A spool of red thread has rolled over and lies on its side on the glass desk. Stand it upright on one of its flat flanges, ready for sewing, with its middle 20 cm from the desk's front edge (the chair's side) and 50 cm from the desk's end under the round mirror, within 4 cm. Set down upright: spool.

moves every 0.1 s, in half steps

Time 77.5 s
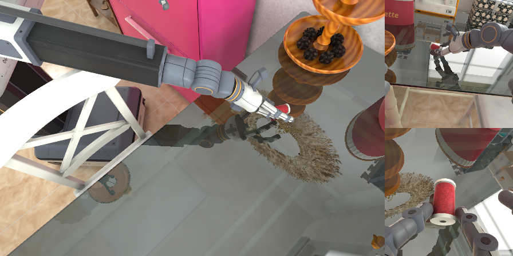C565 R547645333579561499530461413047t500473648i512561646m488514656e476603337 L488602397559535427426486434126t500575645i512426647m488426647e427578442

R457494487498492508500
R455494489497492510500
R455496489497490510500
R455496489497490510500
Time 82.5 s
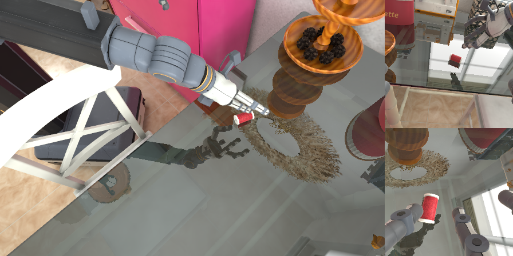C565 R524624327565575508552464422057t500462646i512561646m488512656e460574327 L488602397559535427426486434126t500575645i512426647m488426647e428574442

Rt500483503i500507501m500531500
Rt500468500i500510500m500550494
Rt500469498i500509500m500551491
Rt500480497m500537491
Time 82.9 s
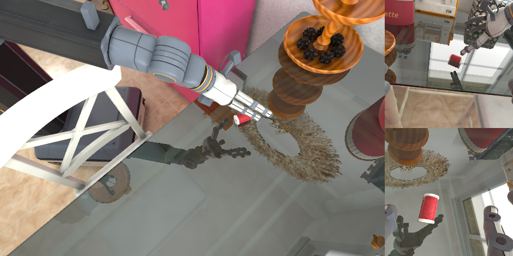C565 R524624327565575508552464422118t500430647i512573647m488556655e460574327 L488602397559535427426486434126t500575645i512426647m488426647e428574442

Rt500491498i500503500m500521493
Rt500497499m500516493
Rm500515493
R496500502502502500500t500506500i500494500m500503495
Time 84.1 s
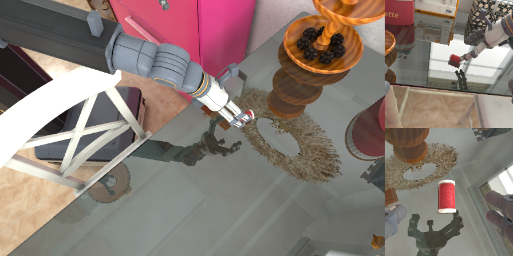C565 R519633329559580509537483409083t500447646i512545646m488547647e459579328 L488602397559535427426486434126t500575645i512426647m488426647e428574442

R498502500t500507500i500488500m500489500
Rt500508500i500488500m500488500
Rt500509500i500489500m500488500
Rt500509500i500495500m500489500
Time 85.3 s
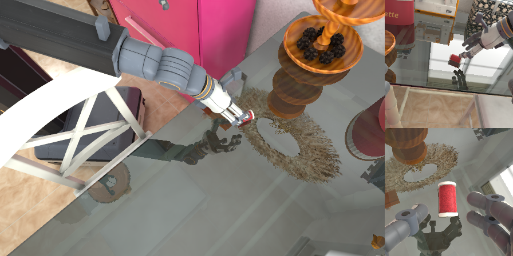C565 R521637329560580509536484408042t500469645i512528646m488527646e461582328 L488602397559535427426486434126t500575645i512426647m488426647e428574442

R522538501502500492500
R520540503502500492500
R514538503502500494500
R508532502
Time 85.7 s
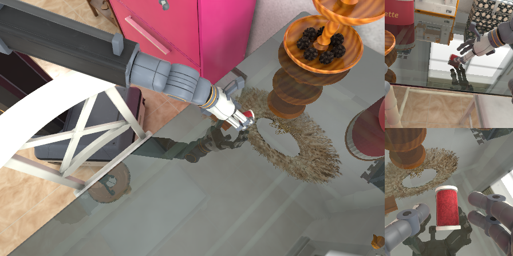C565 R525645330563577511535484408042t500470645i512529646m488528646e463590328 L488602397559535427426486434126t500575645i512426647m488426647e428574442

R504524502
R502516502
R500512502
hold
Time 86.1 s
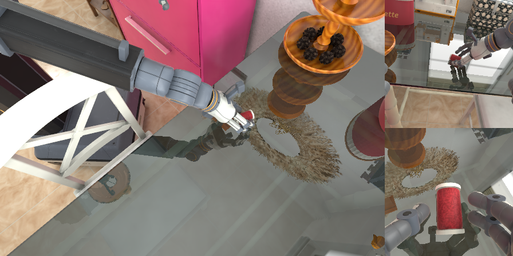C565 R526649330563577511535484408041t500470645i512529646m488529646e464594328 L488602397559535427426486434126t500575645i512426647m488426647e428574442

hold
Rm500499500
Rt500505500i500496500m500495500
hold
hold
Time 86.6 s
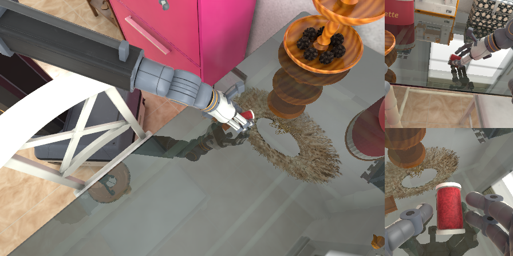C565 R526649330563577511535484408034t500474645i512526646m488525646e464595328 L488602397559535427426486434126t500575645i512426647m488426647e428574442

Rt500505500i500496500m500496500
Ri500496500m500496500
Rt500504500m500496500
Rt500504500i500496500m500496500
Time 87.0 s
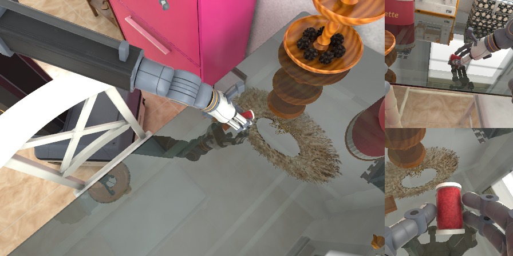C565 R526649330563577511535484408027t500478645i512522646m488522647e464595328 L488602397559535427426486434126t500575645i512426647m488426647e428574442

Rt500499500i500496500m500501500
Rt500499500m500501500
Rt500502499i500501500m500498499
Rt500507498i500499500m500495499
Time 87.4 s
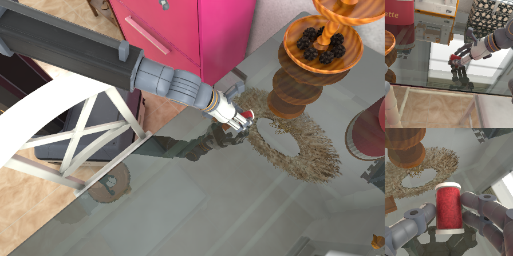C565 R526649330563577511535484408026t500478645i512521646m488522646e464595328 L488602397559535427426486434126t500575645i512426647m488426647e428574442

Rt500509498i500498499m500494499
Rt500506499m500495499
Ri500496499m500494499
Rt500505498m500494498
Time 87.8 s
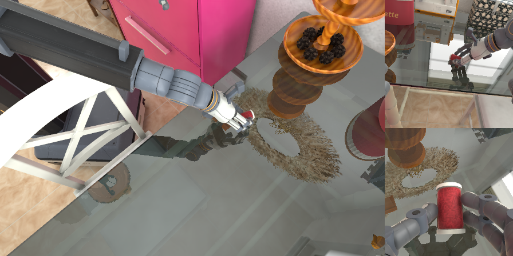C565 R526649330563577511535484408024t500480646i512521646m488521647e464595328 L488602397559535427426486434126t500575645i512426647m488426647e428574442

Rt500506498i500495499m500493498
Rt500507498
R496488500500498498500
R496476500498496498500
R496472500490490497500
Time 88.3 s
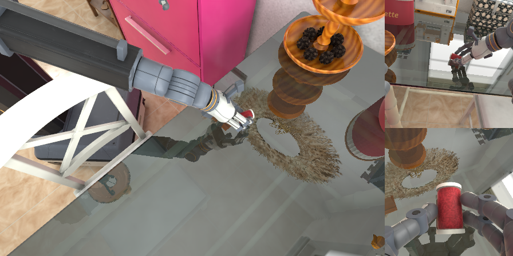C565 R526647330563577511536483408024t500480645i512520646m488521647e464593328 L488602397559535427426486434126t500575645i512426647m488426647e428574442

R496476500482484495500
R496482498478478495500
R498482498474474492500
R500482496472472492500
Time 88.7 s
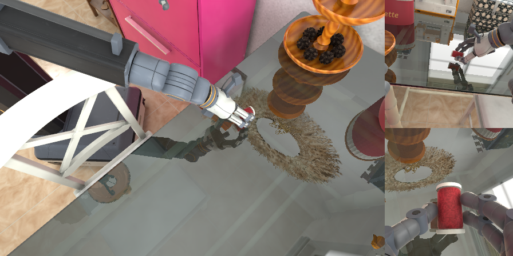C565 R526643329565576509548469418024t500480646i512520646m488521647e463590328 L488602397559535427426486434126t500575645i512426647m488426647e428574442

R500482498472472492500
R500482496472472492500
R500482496472472492500
R500484496472472492500
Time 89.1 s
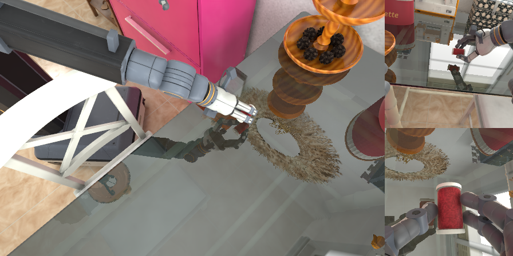C565 R526640329567574507561451437024t500480646i512520646m488521647e462589329 L488602397559535427426486434126t500575645i512426647m488426647e428574442

R502484494472472492500
R502486494470472492500
R502486494470472492500
R502488494472472492500
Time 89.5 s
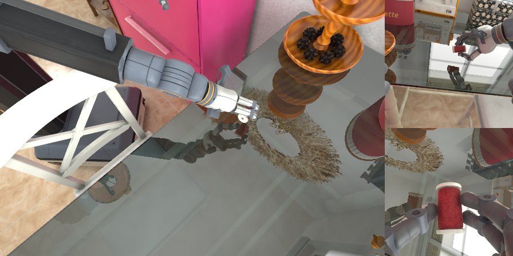C565 R527638327569572506568438462024t500480646i512520646m488521647e461588328 L488602397559535427426486434126t500575645i512426647m488426647e428574442

R502486492472472492500
R502488492472472492500
R502488494472472492500
R504490494472472492500
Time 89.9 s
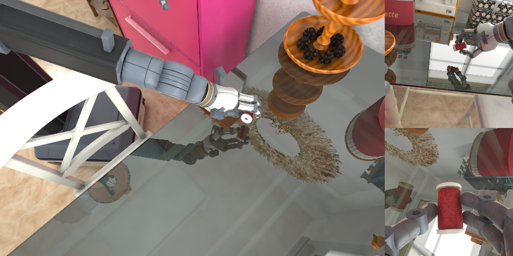C565 R528636326572569506570429489024t500480646i512520646m488521647e460587327 L488602397559535427426486434126t500575645i512426647m488426647e428574442

R504490492472472492500
R504492492472472492500
R504492492473472490500
R504492492473472490500
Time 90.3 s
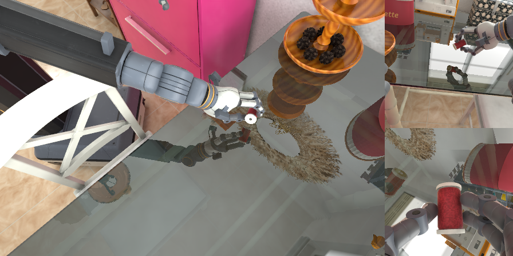C565 R529635324574567507565426517024t500480646i512520646m488521647e460588325 L488602397559535427426486434126t500575645i512426647m488426647e428574442

R504494492472472492500
R504494492472472492500
R504494492472472492500
R504496492470472492500
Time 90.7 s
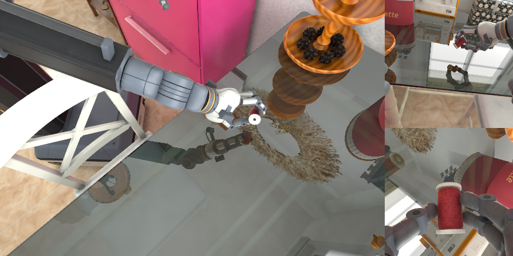C565 R530634323576564510555428543024t500480646i512520646m488521647e461588323 L488602397559535427426486434126t500575645i512426647m488426647e428574442

R504496492470472492500
R504498492472472492500
R504498492472472492500
R504500494472472492500
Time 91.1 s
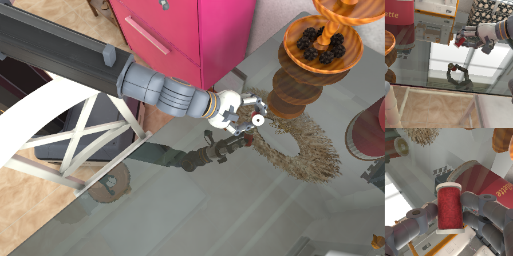C565 R532634321577562512541437567024t500480646i512520646m488521647e461589320 L488602397559535427426486434126t500575645i512426647m488426647e428574442

R504500494472472492500
R504500494472472492500
R502502492472472492500
R502504494472472492500
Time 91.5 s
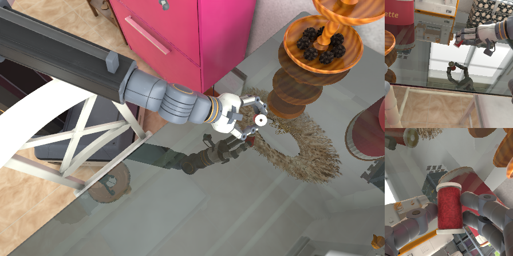C565 R533635320578561515522451584024t500480646i512520646m488521647e462591317 L488602397559535427426486434126t500575645i512426647m488426647e428574442

R502504494470472492500
R504504494470472492500
R502506494472472492500
R502508496472472492500
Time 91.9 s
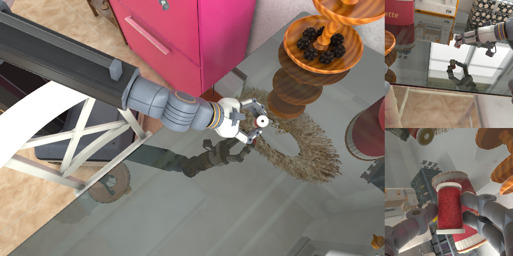C565 R534636319578560518502468595024t500480646i512520646m488521647e464593315 L488602397559535427426486434126t500575645i512426647m488426647e428574442

R502508496472472492500
R502508496472472492500
R500510496474474492500
R500508498476476493500
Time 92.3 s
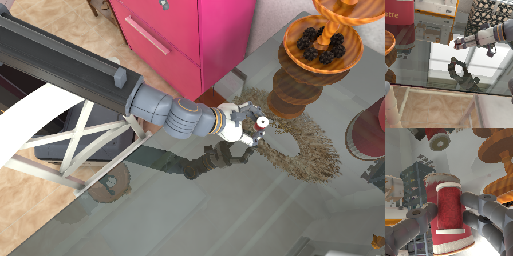C565 R535639318577560522482488598024t500480646i512520646m488521647e465595312 L488602397559535427426486434126t500575645i512426647m488426647e428574442

R500508500480480495500
R500508500486486497500
R498512500490490497500
R498510500
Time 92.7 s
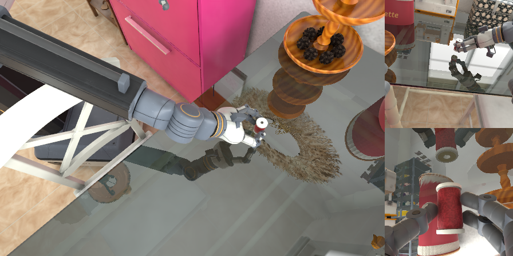C565 R535642318576561524471499596024t500480646i512520646m488521647e466597311 L488602397559535427426486434126t500575645i512426647m488426647e428574442

hold
hold
R498498500
R498504500
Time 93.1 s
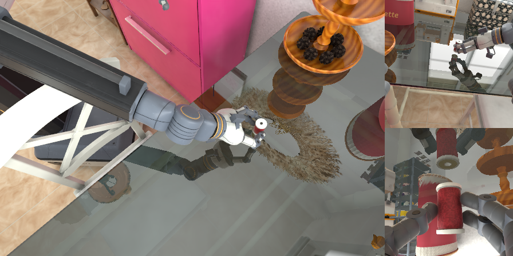C565 R535643318576561524470500596024t500480646i512520646m488521647e466598311 L488602397559535427426486434126t500575645i512426647m488426647e428574442

R498512500
R498514502
R498512502
R498508502
